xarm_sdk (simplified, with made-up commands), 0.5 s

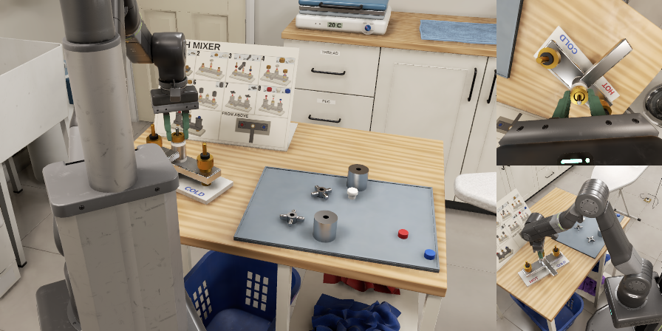R 491 -268 132, 0 0 -100, 17 99 0, 32. Base. Camera -660 67 737, 78 -36 -51, -42 -91 0
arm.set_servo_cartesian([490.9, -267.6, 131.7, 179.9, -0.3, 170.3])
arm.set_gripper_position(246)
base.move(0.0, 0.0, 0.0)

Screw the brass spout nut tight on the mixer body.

arm.set_servo_cartesian([490.7, -267.7, 131.8, 179.8, -0.4, 183.0])
arm.set_gripper_position(342)
base.move(-0.1, 0.2, 0.0)
